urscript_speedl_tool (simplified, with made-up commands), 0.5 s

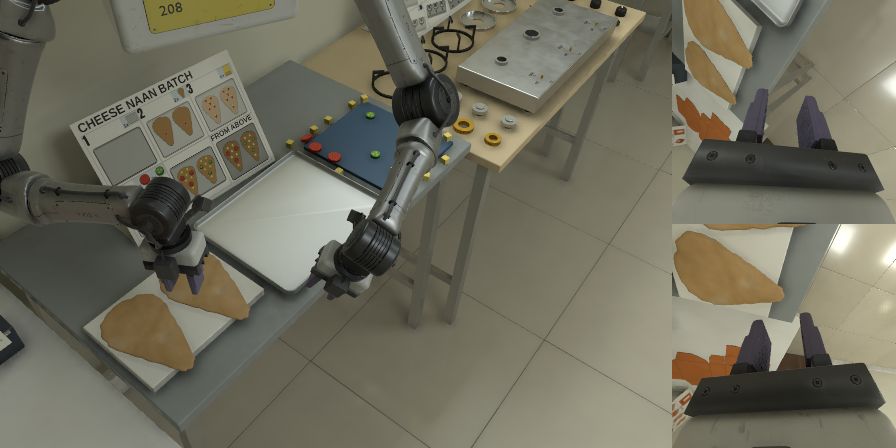R -257 850 674, 5 100 -3, 98 -5 -17, 36. L -16 912 718, -46 85 25, 83 51 -22, 36. Base. Camera 1065, 0 72 69, 100 -1 0

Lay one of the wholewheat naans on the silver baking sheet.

right: speedl(in_tool([0.192, -0.140, 0.111, -0.03, -0.03, 0.52]), a=5)
right: rq_move(158)
left: speedl(in_tool([-0.089, -0.097, 0.198, 0.37, 0.22, 0.55]), a=5)
left: rq_move(158)
set_base([0.000, 0.000, 0.000])
